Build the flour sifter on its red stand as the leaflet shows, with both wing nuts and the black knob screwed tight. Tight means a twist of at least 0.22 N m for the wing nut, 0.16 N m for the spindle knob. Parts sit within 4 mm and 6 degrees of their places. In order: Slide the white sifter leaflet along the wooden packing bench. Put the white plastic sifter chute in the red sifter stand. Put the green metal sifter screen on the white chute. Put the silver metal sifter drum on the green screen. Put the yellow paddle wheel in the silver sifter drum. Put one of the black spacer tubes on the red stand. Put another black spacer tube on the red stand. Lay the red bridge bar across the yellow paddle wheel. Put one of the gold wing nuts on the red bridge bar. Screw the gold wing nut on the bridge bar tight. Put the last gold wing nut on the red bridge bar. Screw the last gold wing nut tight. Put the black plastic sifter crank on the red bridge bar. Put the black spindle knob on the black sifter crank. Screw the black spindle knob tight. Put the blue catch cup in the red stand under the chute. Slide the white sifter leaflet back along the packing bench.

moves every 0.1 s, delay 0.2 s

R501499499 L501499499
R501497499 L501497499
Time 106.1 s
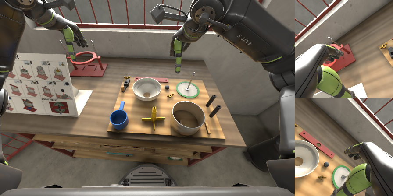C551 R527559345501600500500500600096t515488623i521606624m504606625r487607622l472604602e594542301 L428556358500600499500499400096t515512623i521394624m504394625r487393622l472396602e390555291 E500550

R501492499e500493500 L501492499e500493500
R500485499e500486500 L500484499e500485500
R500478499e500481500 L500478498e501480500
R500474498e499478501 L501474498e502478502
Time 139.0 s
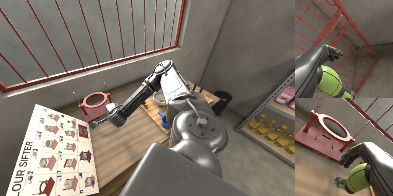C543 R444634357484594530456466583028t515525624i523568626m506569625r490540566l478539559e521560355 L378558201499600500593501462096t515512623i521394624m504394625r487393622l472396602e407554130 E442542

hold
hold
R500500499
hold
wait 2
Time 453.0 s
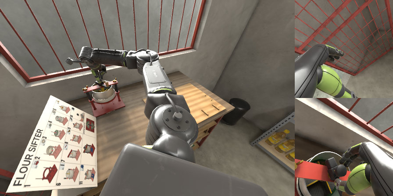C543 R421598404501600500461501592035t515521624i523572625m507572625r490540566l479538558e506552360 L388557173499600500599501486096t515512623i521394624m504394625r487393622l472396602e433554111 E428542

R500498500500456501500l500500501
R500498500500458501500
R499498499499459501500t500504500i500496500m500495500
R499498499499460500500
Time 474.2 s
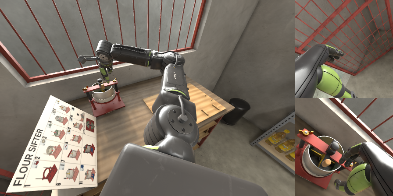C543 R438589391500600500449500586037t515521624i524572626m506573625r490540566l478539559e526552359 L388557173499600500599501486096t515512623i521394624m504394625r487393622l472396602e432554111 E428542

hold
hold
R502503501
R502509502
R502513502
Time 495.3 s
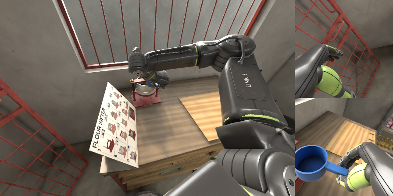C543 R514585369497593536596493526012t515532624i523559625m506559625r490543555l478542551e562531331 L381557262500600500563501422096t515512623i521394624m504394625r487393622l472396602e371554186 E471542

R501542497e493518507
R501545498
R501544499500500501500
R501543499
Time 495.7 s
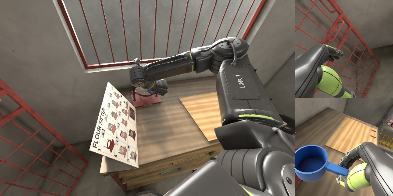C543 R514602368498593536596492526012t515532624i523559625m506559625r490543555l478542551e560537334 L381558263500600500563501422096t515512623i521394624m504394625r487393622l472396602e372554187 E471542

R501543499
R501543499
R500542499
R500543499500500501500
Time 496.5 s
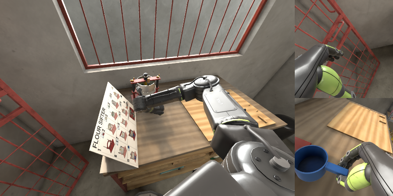C543 R514638367498593536596492526012t515532624i523559625m506559625r490543555l478542551e559568335 L381558262500600500563501422096t515512623i521394624m504394625r487393622l472396602e372554186 E471542

hold
hold
hold
R501499499
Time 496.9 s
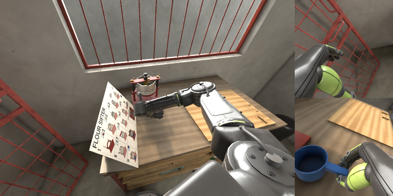C543 R514644367497593536596493526012t515532624i523559625m506559625r490543555l478542551e558573334 L381558262500600500563501422096t515512623i521394624m504394625r487393622l472396602e372554186 E471542

R500499502t502524491i498484493
R497500508502499501500
R494500516503499501500
R492501522504498501500
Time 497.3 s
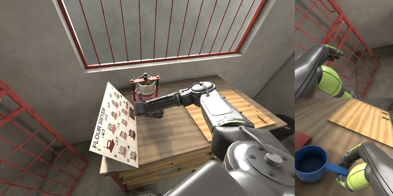C543 R513644369497593537596493527012t514531624i523558625m506559625r490543555l478542551e557573334 L381558262500600500563501422096t515512623i521394624m504394625r487393622l472396602e372554186 E471542

R491502526504498502500
R491503526
R493502525
R494502523
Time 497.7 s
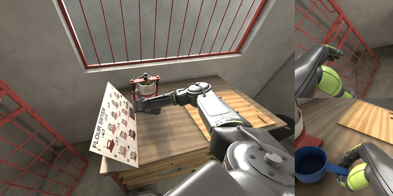C543 R509646380494591541596493528012t514531624i523558625m506559625r490543555l478542551e553574334 L381558262500600500563501422096t515512623i521394624m504394625r487393622l472396602e372554186 E471542

R494501522t505525491i498485494
R494500520
R495499520e484499501
R495499520
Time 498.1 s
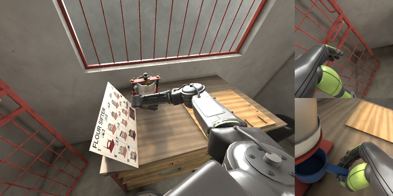C543 R506647389495591541596493528012t514531624i524558625m507559625r490543555l478542551e549575334 L381558262500600500563501422096t515512623i521394624m504394625r487393622l472396602e372554186 E471542

R495499519
R496500517
R496500513
R497499510
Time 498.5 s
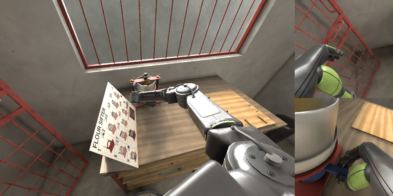C543 R504647398495591541596493528012t515531624i525558625m507559625r490543555l478542551e541576334 L381558262500600500563501422096t515512623i521394624m504394625r487393622l472396602e372554186 E471542

R495500509
R494502509
R497503506
R500500503
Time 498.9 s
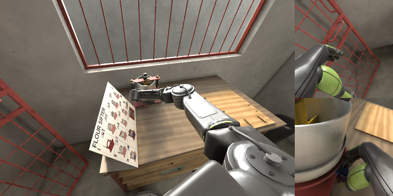C543 R502647403494591541596493528012t515531624i525558625m507559625r490543555l478542551e537577334 L381558263500600500563501422096t515512623i521394624m504394625r487393622l472396602e371554187 E471542

R501499501
hold
hold
hold
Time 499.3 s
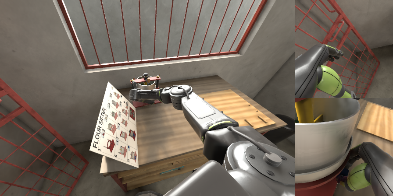C543 R502647404494591541596493528012t515531624i525558625m507559625r490543555l478542551e536577334 L381558262500600501563501422096t515512623i521394624m504394625r487393622l472396602e372554187 E471542

hold
R500499501
Rt505524491
R499499502
hold
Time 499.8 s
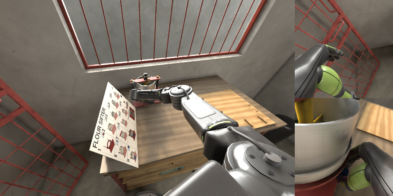C543 R502647404495591541596493528012t515531624i525558625m507559625r490543555l478542551e536577334 L381558263500600501563501422096t515512623i521394624m504394625r487393622l472396602e372554187 E471542

hold
hold
R502499501
R503499499
R503499499500500500500
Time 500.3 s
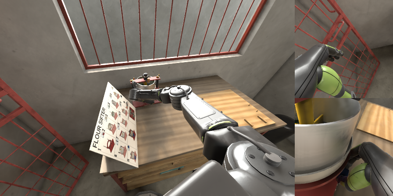C543 R502647404495591541596493528012t515531624i525558625m506559625r490543555l478542551e536577334 L381558263500600501563501422096t515512623i521394624m504394625r487393622l472396602e371554187 E471542

Rt504519494i497488496m499492497
Rt501506499i499496499m500497499
Rt500499500i500501500m500501500
Rt500497500i500503500m500503500
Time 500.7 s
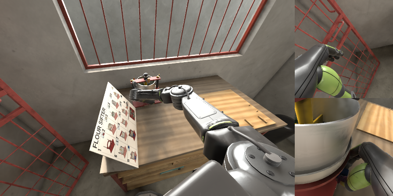C543 R503647403494591541596493528013t515531624i524558625m506559626r490543555l478542551e537577334 L381558262500600500563500422096t515512623i521394624m504394625r487393622l472396602e372554186 E471542

Rt500496500i500505500m500505500
Rt500492499i500511499m500510499r500498504l500498504
Rt500496500i500508500m500508500l500499503
Ri499505500r500498507l501498505
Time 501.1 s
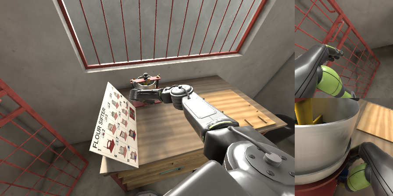C543 R503647403495591541596493528021t515527625i524563625m506563626r490543556l478542551e537577334 L381558262500600500563501422096t515512623i521394624m504394625r487393622l472396602e372554186 E471542

Rt500501500m500501500
Rr500500502l500500502
R502499499r500500502l500500502
R503498494
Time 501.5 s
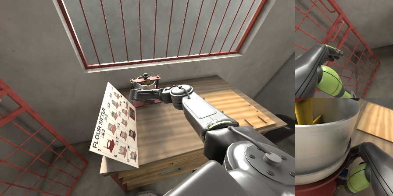C543 R503647403495591541596493528031t515524624i524570625m506570625r490541563l479539556e537577334 L381558262500600500563501422096t515512623i521394624m504394625r487393622l472396602e372554186 E471542

R505496488r500499503
R507495481r500500502l500500502e515494503
R508494476r500500502e518493503
R509493474e519494502
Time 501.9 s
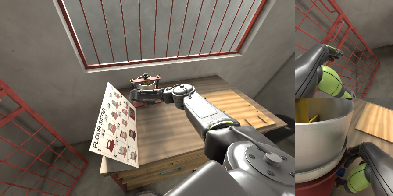C543 R504647401495591541596493528030t515524624i524570625m506570625r490540564l478539558e540576334 L381558262500600500563500422096t515512623i521394624m504394625r487393622l472396602e372554186 E471542

R509491474l501500501
R508487477
R506481482
R504470490
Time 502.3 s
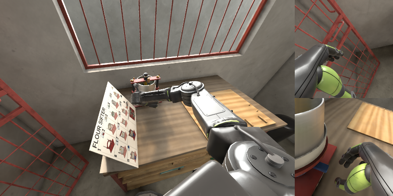C543 R507643389494591541596493528030t515524624i524570625m506570625r490540566l479539560e550572335 L381557262500600501563501422096t515512623i521394624m504394625r487393622l472396602e372554186 E471542

R502461496
R501455499e505478503
R501454499e506477502
R501460499e505482501
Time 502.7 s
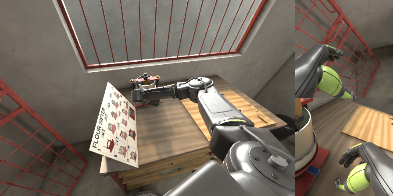C543 R508629385494591541596493528030t515524624i524570625m506570625r490540566l479539560e555565336 L381557262500600500563500422096t515512623i521394624m504394625r487393622l472396602e372554187 E471542

R501471500e501487501
R501486500
hold
R501499499
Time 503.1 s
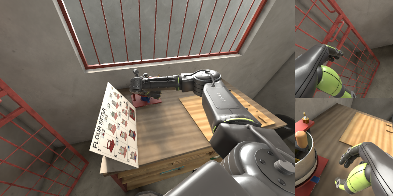C543 R508615385494591541596493528030t515524624i524570625m506570625r490540566l479539560e557559336 L381558262500600500563501422096t515512623i521394624m504394625r487393622l472396602e372554186 E471542

hold
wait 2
R502499500
hold
hold
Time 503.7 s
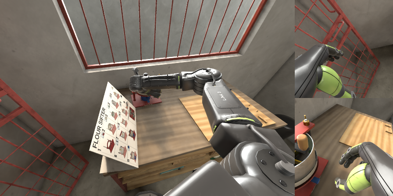C543 R508615385494591541596493528030t515524624i524570625m506570625r490540566l479539560e557559336 L381558262500600500563501422096t515512623i521394624m504394625r487393622l472396602e372554186 E471542

hold
R501488500
R501476499500499500500
R498471496499494500500
R493473493497488499500
